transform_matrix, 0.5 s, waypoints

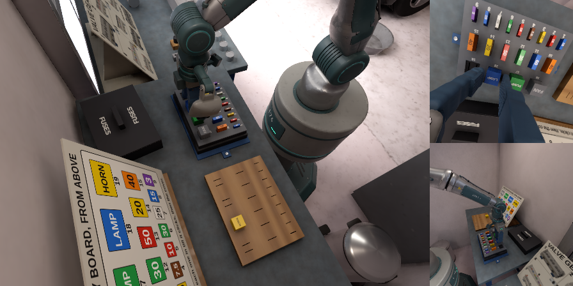R 506 47 941, -1 0 -100, -14 99 0, 34. Camera 602 475 1524, -19 -45 -88, -96 26 7
matrix: -0.991 -0.137 -0.005 0.506 -0.137 0.991 0.003 0.047 0.005 0.004 -1.000 0.941; gripper: 0.034

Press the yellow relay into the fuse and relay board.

matrix: -0.991 -0.136 -0.007 0.487 -0.136 0.991 0.004 0.241 0.006 0.005 -1.000 0.958
